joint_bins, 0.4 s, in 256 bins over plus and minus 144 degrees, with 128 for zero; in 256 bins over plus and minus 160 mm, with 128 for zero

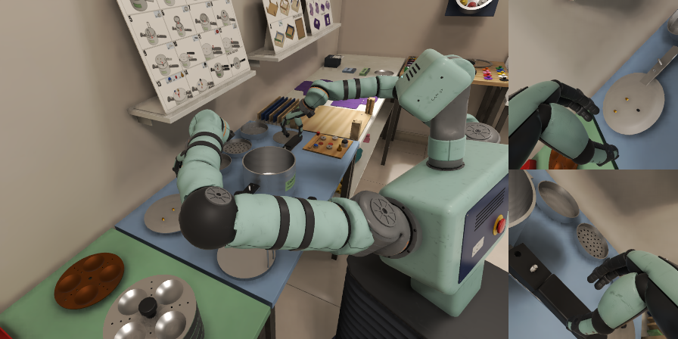R joints 108 53 -86 80 -111 61 -164, 669 -108 136, 0 0 -100, 92 40 0, 48, tips 13 9 105, 18 69 106, 3 70 105. L joints 133 98 -110 110 -126 84 -139, 539 388 217, 0 0 -100, -91 -42 0, 44, tips 12 -11 105, 17 -67 105, 3 -68 105. Torso joints 165. Base. Camera -109 621 685, 68 -47 -56, -59 -80 -5

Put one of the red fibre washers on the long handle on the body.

128 128 128 128 128 128 128 158 128 124 128 127 134 128 128 120 124 128 128 128 128 128 128 128 139 128 128 128 128 128 128 128 128 128 128 128 128 128
